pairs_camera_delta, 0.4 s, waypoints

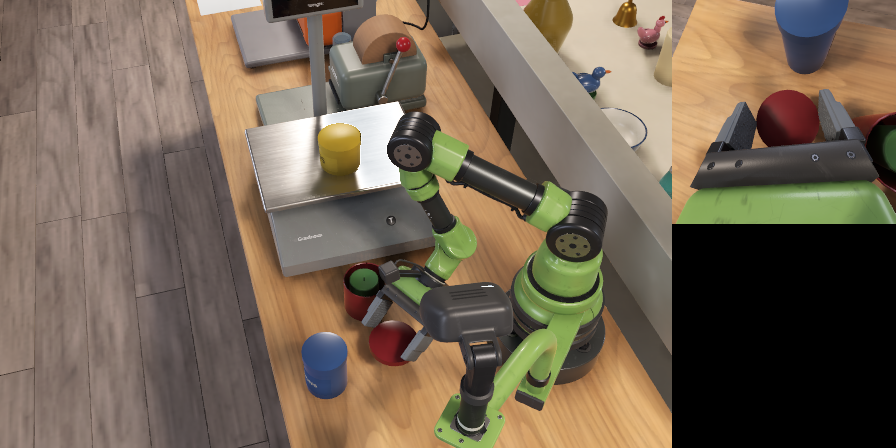R 88 178 1230, -55 82 14, -67 -53 52, 78. Camera 1093, -3 -68 -73

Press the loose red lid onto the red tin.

position x=-8 y=-91 z=+17 rotation rx=+0.2 ry=+6.6 rz=+7.2 grip=-9
